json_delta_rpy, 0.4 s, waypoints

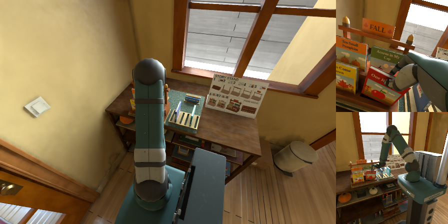R 285 -514 175, 47 -29 -83, -13 -96 25, 2, tips 16 34 124, 16 58 126, 6 45 63. Base. Head -70 47. Camera -32 98 843, 23 -64 -73, -94 -34 0

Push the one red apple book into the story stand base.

{"arm": {"position": {"x": 6.7, "y": -6.7, "z": -8.5}, "rotation": {"roll": 2.6, "pitch": 3.0, "yaw": 1.8}, "grip": 0.00, "thumb": {"thumb_x": 1.6, "thumb_y": 13.4, "thumb_z": -4.2}, "index": {"index_x": 1.6, "index_y": -15.1, "index_z": -5.4}, "middle": {"middle_x": 0.0, "middle_y": 0.1, "middle_z": 0.0}}, "base": {"forward": 0.2, "left": 0.0, "turn_left": 0.0}}
